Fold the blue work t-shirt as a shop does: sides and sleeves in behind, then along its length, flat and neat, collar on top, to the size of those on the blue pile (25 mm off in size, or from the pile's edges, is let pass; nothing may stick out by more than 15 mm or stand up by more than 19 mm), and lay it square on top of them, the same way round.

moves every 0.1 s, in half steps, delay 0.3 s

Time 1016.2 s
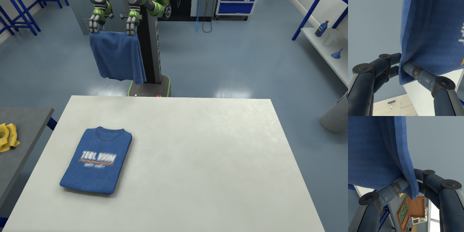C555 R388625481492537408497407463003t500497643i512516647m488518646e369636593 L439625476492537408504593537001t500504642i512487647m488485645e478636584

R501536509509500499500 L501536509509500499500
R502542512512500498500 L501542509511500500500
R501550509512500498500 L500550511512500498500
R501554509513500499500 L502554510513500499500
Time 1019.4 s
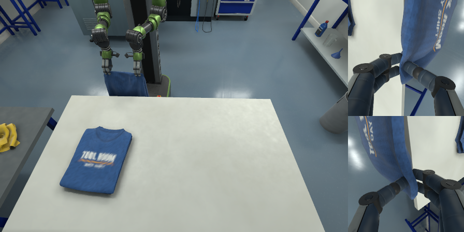C555 R388689474496584447493446416003t500497644i512516647m488517646e373634574 L439689470496585447507553584001t500504642i512488646m488485645e471634565

hold
hold
hold
hold
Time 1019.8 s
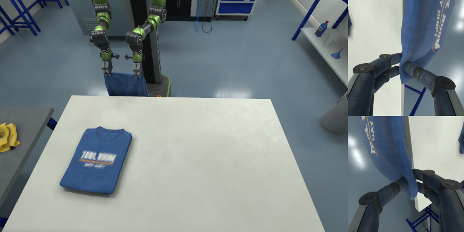C555 R388690473496586448493448415003t500497644i512516647m488517646e373633572 L439690469496586449507552585001t500504642i512488646m488485645e470633563

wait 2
B504500500
L501498503 B510500500
B518500500
B524501500
B531501499
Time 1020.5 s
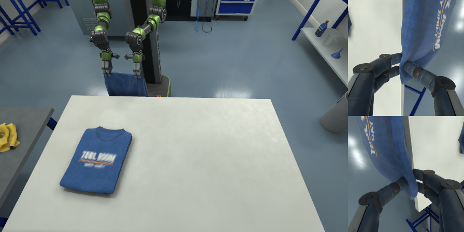C555 R388690473496586448493448415003t500497644i512516647m488517646e373633572 L439690469496586449507552585001t500504642i512488646m488485645e470633563

B537501499
B543501499
B548501500
B552501499
